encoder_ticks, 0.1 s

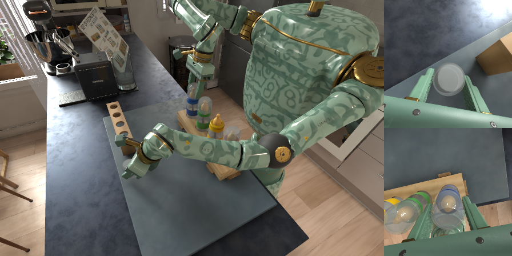R joints 115 37 -99 127 -118 99 -121, 391 -119 165, 18 0 -98, 0 -100 0, 50. L joints 67 3 -45 51 68 -75 9, 686 18 35, 43 -40 -81, -68 -73 0, 49. Torso joints 350. Base. Camera 693 426 572, -35 -63 -69, -89 45 3
3352,2465,918,3488,707,3175,669,50,2807,2081,1532,2629,2823,1197,2148,49,350,0,0,2048

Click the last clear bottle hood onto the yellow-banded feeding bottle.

3337,2453,918,3411,786,3192,587,46,2810,2078,1532,2623,2824,1195,2147,47,350,0,0,2048
